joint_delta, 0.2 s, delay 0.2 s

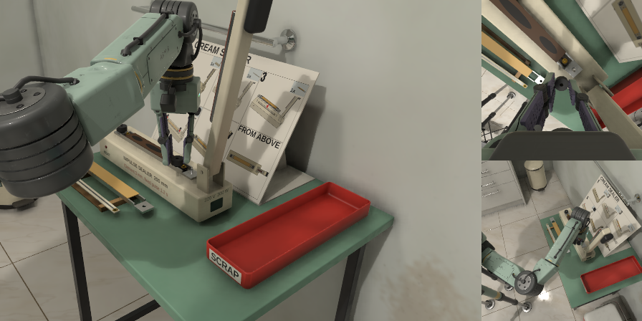R joints 84 99 -78 95 100 -100 -8, 652 -305 122, 1 0 -100, 35 -94 1, 24. Torso joints 530. Base. Camera 11 -690 477, 83 33 -44, 39 -92 5

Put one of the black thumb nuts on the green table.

R624480471612494540870476 B500500500
